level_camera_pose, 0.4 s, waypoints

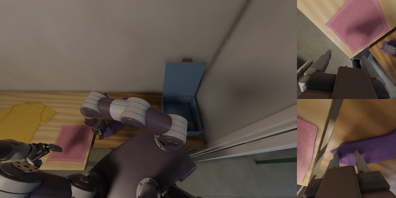R -325 851 249, 2 100 0, 80 -1 60, 50. L -536 690 66, 1 100 1, 80 -1 60, 94. Base. Head -33 58. Camera 872, 0 85 53, 100 0 0
R419713312502600500580499560050 L366672267501600501580499560094 B500500500 E500500

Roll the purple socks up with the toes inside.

R419715312501600500580499560050 L366672266
